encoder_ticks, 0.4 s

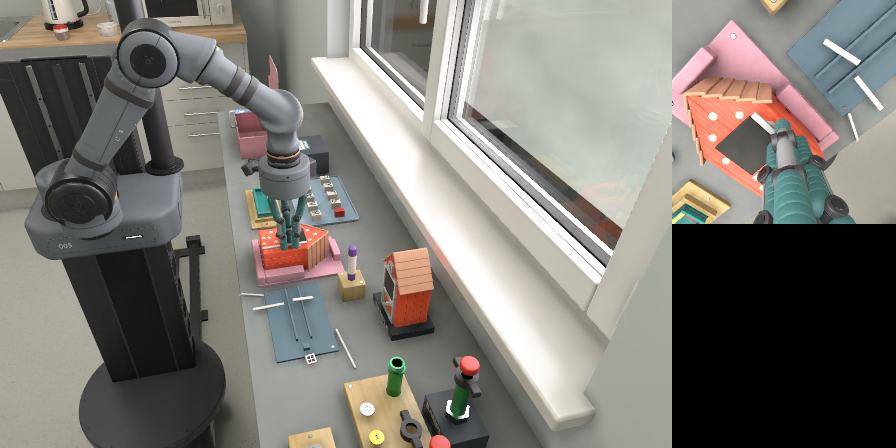R joints -21 -69 28 102 -16 59 -16, 206 425 909, 0 1 -100, 100 0 0, 14. Torso joints 709. Camera 1037 318 1557, -79 20 -58, 24 97 1
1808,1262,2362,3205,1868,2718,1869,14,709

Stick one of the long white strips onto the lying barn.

1808,1262,2363,3204,1868,2719,1869,18,709
